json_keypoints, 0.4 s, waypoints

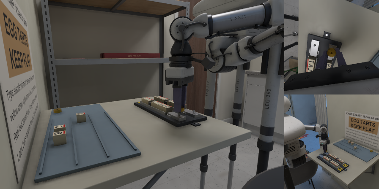R 576 121 54, 0 0 -100, 88 48 0, 27. Base. Camera 913 515 194, -45 -87 -20, -88 47 -2
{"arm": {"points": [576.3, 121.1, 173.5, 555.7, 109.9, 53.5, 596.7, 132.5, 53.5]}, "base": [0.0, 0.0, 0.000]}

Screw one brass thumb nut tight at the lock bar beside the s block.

{"arm": {"points": [577.7, 120.2, 170.4, 561.5, 111.3, 50.4, 593.8, 129.2, 50.4]}, "base": [0.0, -0.2, 0.000]}
